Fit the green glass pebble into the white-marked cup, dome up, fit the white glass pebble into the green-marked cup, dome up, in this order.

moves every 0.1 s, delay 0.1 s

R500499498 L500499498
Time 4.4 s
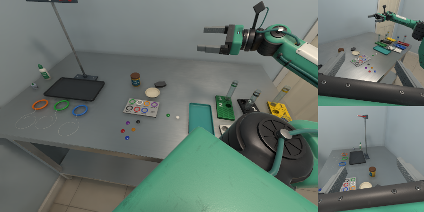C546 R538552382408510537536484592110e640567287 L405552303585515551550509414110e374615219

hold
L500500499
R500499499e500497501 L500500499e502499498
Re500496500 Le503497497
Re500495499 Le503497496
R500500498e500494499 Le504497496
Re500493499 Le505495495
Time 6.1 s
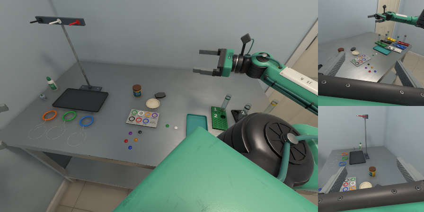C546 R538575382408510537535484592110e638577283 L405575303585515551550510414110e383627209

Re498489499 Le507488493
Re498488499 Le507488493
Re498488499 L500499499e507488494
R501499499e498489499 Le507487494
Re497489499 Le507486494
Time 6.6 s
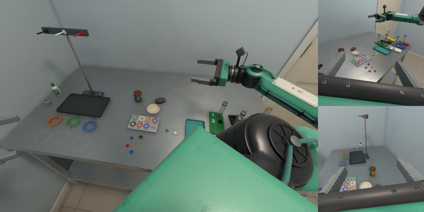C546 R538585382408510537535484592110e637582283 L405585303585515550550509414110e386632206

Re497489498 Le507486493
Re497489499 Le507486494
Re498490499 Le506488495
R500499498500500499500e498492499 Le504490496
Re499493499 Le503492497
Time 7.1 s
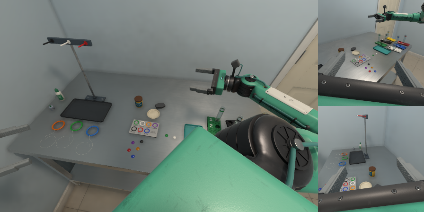C546 R538597383408509537535484592110e636588282 L405597303585515551550510414110e390636202

Re499494500 Le503493498
L500498499
Re499497500 Le501495500
hold
hold
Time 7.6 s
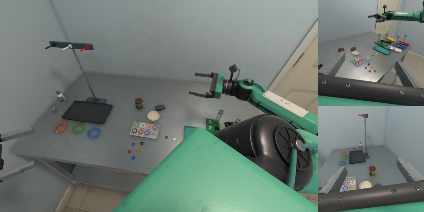C546 R538601382408510537535483592110e635591281 L405601303585515550550510414110e391637201

hold
hold
R497505495498502498460
R494513492496504496460
R490521489494506494460
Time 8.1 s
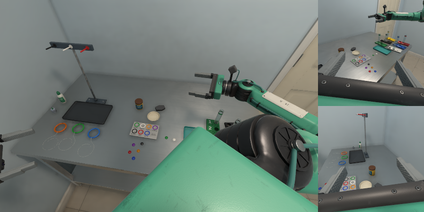C546 R537604381409513539537485592097e636588280 L405601303585515550550510414110e391638201

R486528486492507492460
R484532484490508490463
R484533484490509490500
R483534482490510490500
R482534482490509489500
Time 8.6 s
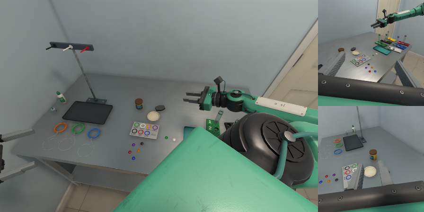C546 R530619375418532547547493588031e639572288 L405601303585515551550510414110e391638201

R482535482489509489500
R482536482489510490500e475469570
R482536482490510490500e472489564
R483535482490509490500
R485536482489509489500
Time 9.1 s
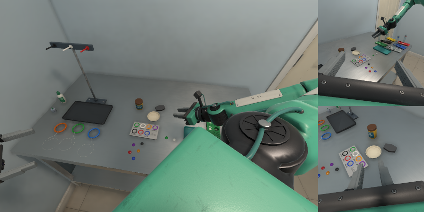C546 R520638366435556551562499579031e630553321 L405601303585515550550510414110e391638201

R485537483489509489500
R486537484490510490500
R488537486490509490500
R489535488490508490500 L500499498
R492531490491508491500e460518531
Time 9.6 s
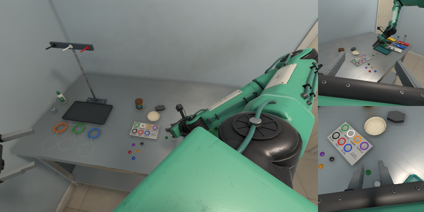C546 R513659358456577547575501567031e610563348 L405601303585515551550510414110e392637200

R495524493494506493500e468512523
R497517496496504495500e479509514
R499509496
R500501498499501500500
hold
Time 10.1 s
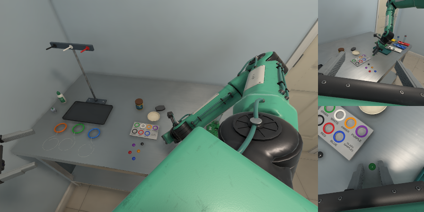C546 R510672355470586541581500559031e596570359 L406602302585515551550510414110e392638200

hold
hold
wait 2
R500498498
hold
hold
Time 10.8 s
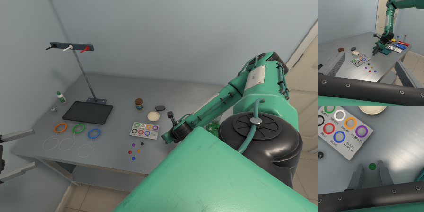C546 R510672355470586541581500559031e596570359 L406602302585515550550510414110e392638200

hold
R499500500
R499502501
R499504501
R499504501
R500503501
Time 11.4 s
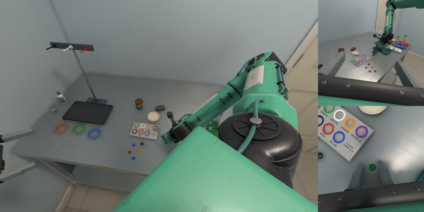C546 R509673356470586541581500559031e595570359 L406602302585515550550510414110e392638200

R500501501
R499501500
R499503499
R500503499
R500503499
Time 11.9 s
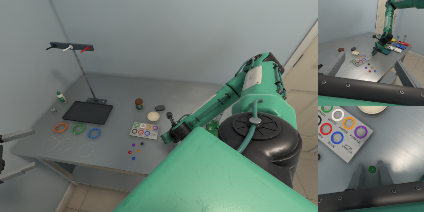C546 R509675356470586541581500559031e594571360 L406602302585515550550510414110e392638200

R500502499
R500501499
R500501499
R500499499
hold
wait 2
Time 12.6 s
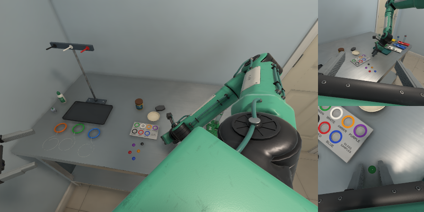C546 R509676356470586541581500559031e593572360 L406602302585515550550510414110e392638200

hold
hold
R500498499
R500497499
R501497499
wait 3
R500499499500500500490
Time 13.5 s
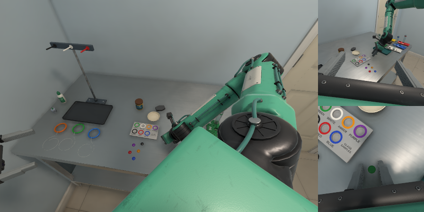C546 R509676356470586541581500559031e594571360 L406602302585515550550510414110e392638200

hold
hold
hold
R500499499500500500494
hold
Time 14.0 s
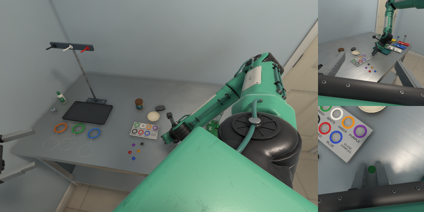C546 R509676356470586541581500559017e594571360 L406602302585515550550510414110e392638200

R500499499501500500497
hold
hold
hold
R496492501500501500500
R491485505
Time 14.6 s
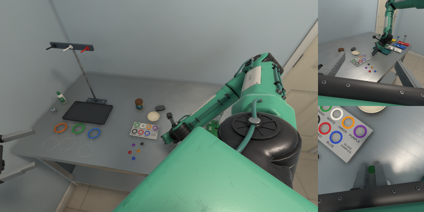C546 R509675357470586542581500559016e594571360 L406602302585515550550510414110e392638200

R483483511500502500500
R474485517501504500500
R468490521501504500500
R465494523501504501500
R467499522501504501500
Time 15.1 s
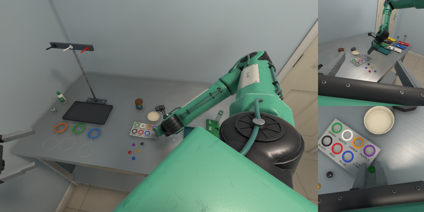C546 R496669366472585544584500554016e584572365 L406602302585515550550510414110e392638200

R472503519501503501500e469505512
R480506514501502501500
R487508508
R494505503500501500500
hold
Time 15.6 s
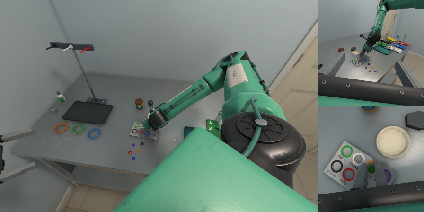C546 R485672374473585546586500550016e574574369 L406602302585515550550510414110e392638200

R500499499
hold
R498499499
R491496501
R482495502
R479499503
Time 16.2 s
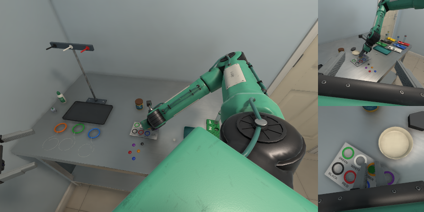C546 R483671375474585546587500550016e572574370 L406602302585515550550510414110e392638200

R481503503
R489502501
R497500499
hold
hold
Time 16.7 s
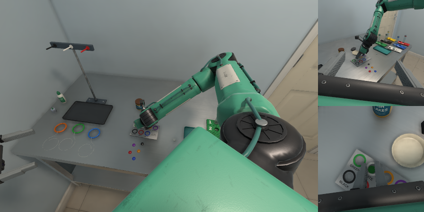C546 R475672376474585546587500550016e565576371 L406602302585515550550510414110e392638200

hold
R500500500
R501501500
R501501500
R501501500
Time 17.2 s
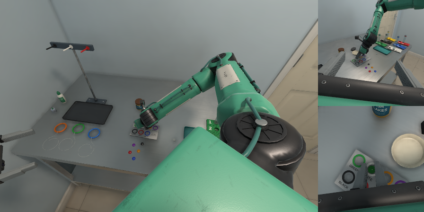C546 R475673377474585546587500550016e565576371 L406602302585515550550510414110e392638200

R500502499
R500503499
R500503499
hold
R500500499
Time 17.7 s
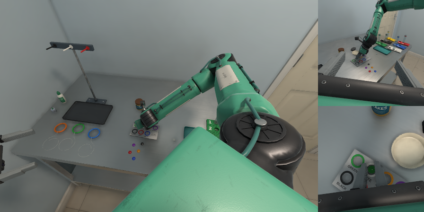C546 R475674377474585546587500550016e565577371 L406602302585515550550510414110e392638200

hold
hold
R500499499500500500508
hold
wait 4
R507491496500500500507
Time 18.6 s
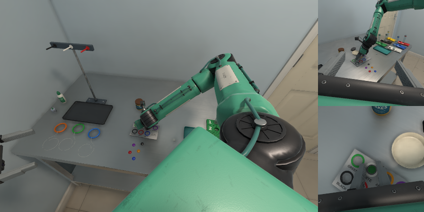C546 R475674377474585546587500550024e565577371 L406602302585515550550510414110e392638200

R515484492
R526483486
R536486480
R544490477499500499500
R547494475e538489485
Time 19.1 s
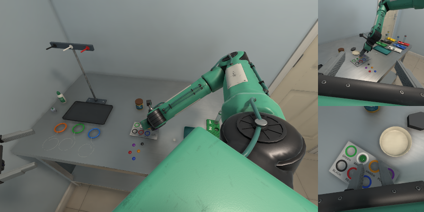C546 R486668371473585546587500550031e577573368 L406602302585515550550510414110e392638200

R549499474
R548502474
R545506476499501499500
R539508479
R528510484
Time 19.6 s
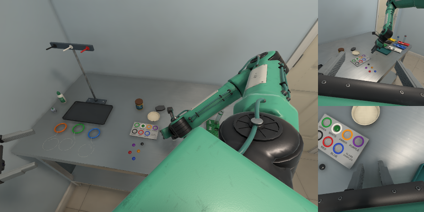C546 R511668358474586545587500549031e598569358 L406602302585515550550510414110e392638200

R519510489
R509506494
hold
hold
hold
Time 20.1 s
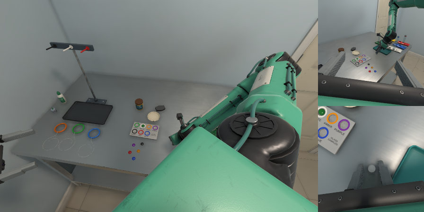C546 R520672353475586544587500549031e602568354 L406602303585515550550510414110e392638200

R500500499
R500503499
R499504499
R499505499
R500504500
R500502499
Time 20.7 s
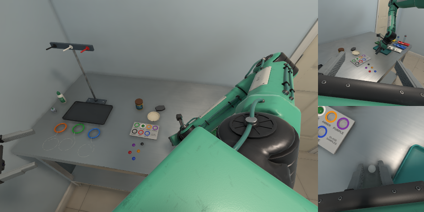C546 R520675353475586544587500549031e601569355 L405602302585515550550510414110e392638200

R500502499
R500502499
R500502499
R500502498
R500502498
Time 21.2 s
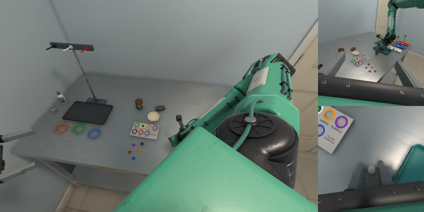C546 R520676353475586544587500549031e600570356 L405602302585515550550510414110e392638200

R500499499
hold
R500499499
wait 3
R500498499
R500497499
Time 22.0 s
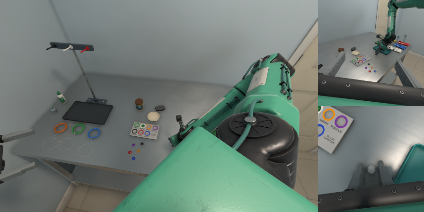C546 R520676353475586544587500549031e600570356 L405602302585515550550510414110e392638200

hold
hold
hold
R500499498500500500490
hold
hold
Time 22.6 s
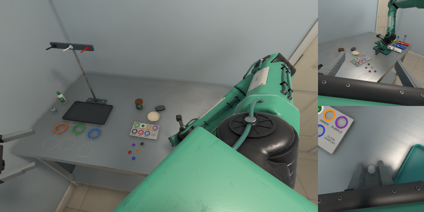C546 R520676353475586544587500549021e600570356 L406602302585515550550510414110e392638200

hold
R500499499500500500494
hold
R500498499500500500497
hold
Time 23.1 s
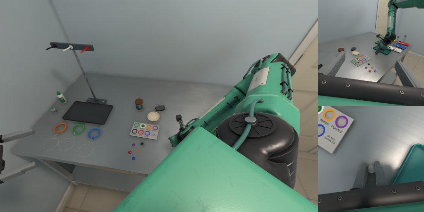C546 R520676353475586544587500549017e600570356 L406602302585515550550510414110e392638200

R500499499
hold
hold
R494493502500499500500
R485486506
R474485510501498500500
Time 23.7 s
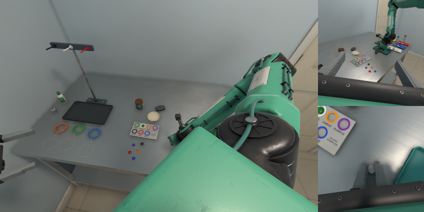C546 R517673355475586544587500550017e600569356 L405602302585515550550510414110e392638200

R464488514
R457490518501498500500
R454492519501497501500
R453494520501496501500e463504519
R453496520501497501500
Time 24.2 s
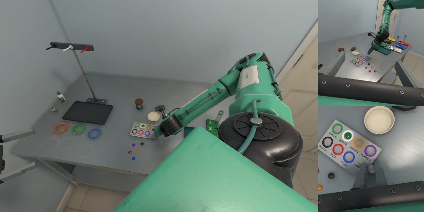C546 R494668365472585544584500554017e584572365 L406602302585515550550510414110e392638200

R453498520501497501500
R453501519501497500500
R456502518501497501500
R462504515
R473506511500499500500
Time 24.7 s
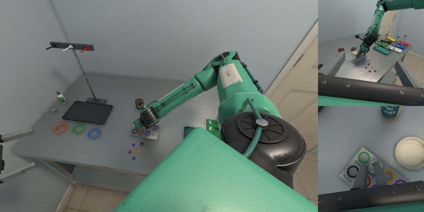C546 R470670376469585543581500558017e564576372 L406602302585515551550510414110e392638200

R482506507500498500500
R491504503
R498501500
hold
hold
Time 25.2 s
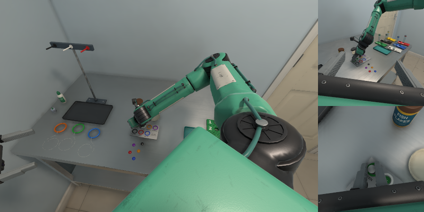C546 R465672378468585543580500560017e559577373 L406602302585515551550510414110e392638200

hold
hold
hold
R501499499
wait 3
R501499499
R501500499
R502501499
R502502499
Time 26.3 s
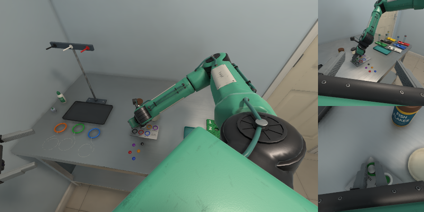C546 R466672378468585543580500560017e560577372 L406602302585515550550510414110e392638200

R502502500
R501502499
R500503499
R500502499
hold
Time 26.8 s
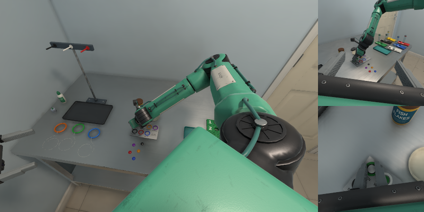C546 R466674378468585543580500560017e560578372 L406602302585515550550510414110e392638200

R501500499
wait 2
R500499499501500500507
hold
R500499499500500500500
hold
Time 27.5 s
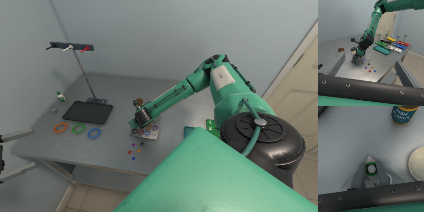C546 R466674378468584543580499560023e560578372 L406602302585515550550510414110e392638200

R501493498
R502483497
R504471494
R507462488e512482500
R511459484500500500540e516480499
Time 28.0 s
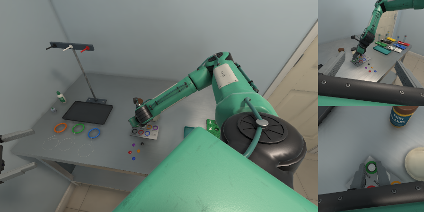C546 R468665377468584543580500560024e565573372 L406602302585515550550510414110e392638200

R513459482500500500540
R512466483500500500540
R509474488
R505483493
hold
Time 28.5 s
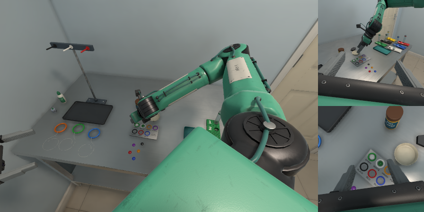C546 R473648369468584543580500560070e573566371 L406602302585515550550510414110e392638200

R500498498
hold
hold
hold
hold
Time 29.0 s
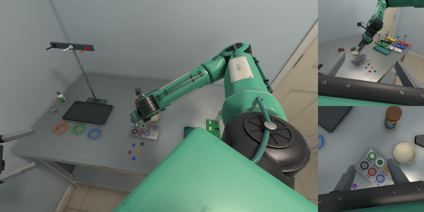C546 R473647368468584543580500560070e573566370 L406602302585515550550510414110e392638200

hold
hold
hold
hold
hold
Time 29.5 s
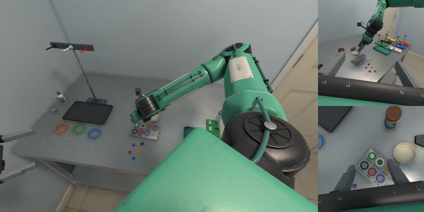C546 R473647368468584543580500560070e573566370 L406602302585515550550510414110e392638200

done
